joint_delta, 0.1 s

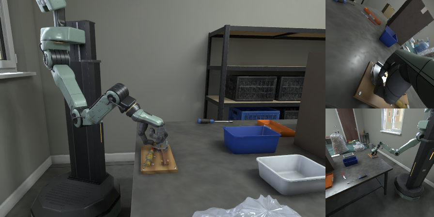R joints -62 40 83 26 -86 -40, 318 673 31, 6 14 -99, -29 95 12, 0, tips 22 43 128, 25 68 130, 8 54 76, -13 52 68. Torso joints 415. Base. Camera 1057 904 361, -94 -26 -22, -26 96 1

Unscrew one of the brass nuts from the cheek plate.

R515555401584445311500t502508497i501494497m500500500r500500500 B500500500
